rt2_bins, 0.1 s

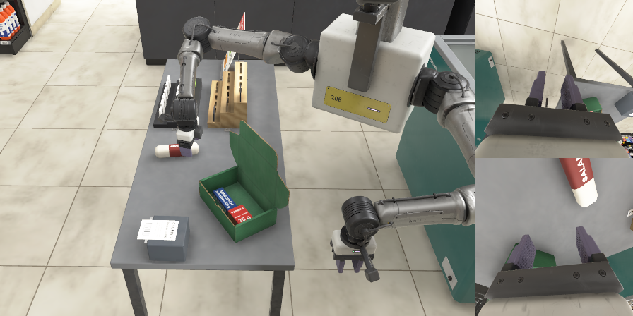R 320 -493 128, -16 -9 -98, -94 -30 18, 72. L 563 175 189, 0 0 -100, 53 -85 0, 30. Base. Camera 1285 287 1108, -65 -39 -65, -52 85 0

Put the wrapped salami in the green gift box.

0 120 112 127 127 130 141 60 128 128 128 128 128 128 174 128 128 128
